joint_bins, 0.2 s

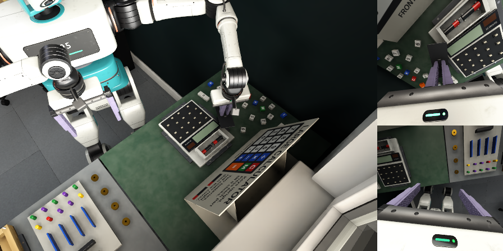R joints 110 12 -86 97 -69 96 -93, 373 8 254, 0 0 -100, 0 -100 0, 128. L joints 103 71 -114 92 -85 90 7, 400 460 73, -19 5 -98, -23 -97 0, 11. Torso joints 293. Base. Camera 874 121 905, -49 19 -85, 41 91 -3

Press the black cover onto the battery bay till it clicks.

128 128 128 128 128 128 128 255 123 106 132 127 123 125 91 0 128 128 128 128
